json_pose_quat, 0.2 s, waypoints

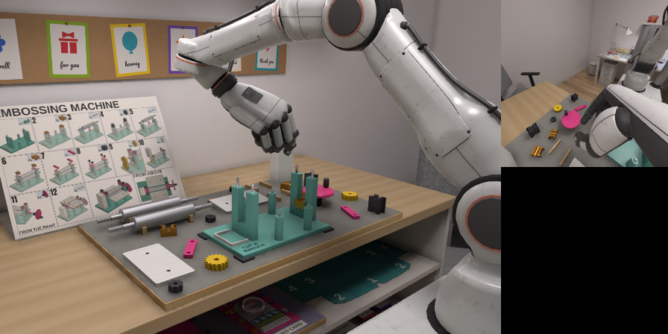R 625 -94 168, 15 -48 -87, -96 -29 0, 8, tips 22 46 175, 22 88 177, 9 61 104, -14 57 93, -30 56 84. Base. Camera -160 634 415, 75 -61 -27, -63 -78 2
{"arm": {"position": [0.625, -0.094, 0.168], "rotation": [0.153, 0.777, -0.574, 0.207], "gripper": 0.008, "thumb": [0.022, 0.046, 0.175], "index": [0.022, 0.088, 0.177], "middle": [0.009, 0.061, 0.104], "ring": [-0.014, 0.057, 0.093], "little": [-0.030, 0.056, 0.084]}, "base": [0.000, 0.000, 0.000]}

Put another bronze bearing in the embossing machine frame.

{"arm": {"position": [0.692, -0.178, 0.157], "rotation": [0.181, 0.783, -0.529, 0.271], "gripper": 0.013, "thumb": [0.021, 0.042, 0.177], "index": [0.023, 0.091, 0.178], "middle": [0.008, 0.062, 0.106], "ring": [-0.014, 0.057, 0.094], "little": [-0.029, 0.055, 0.084]}, "base": [0.000, 0.000, 0.001]}
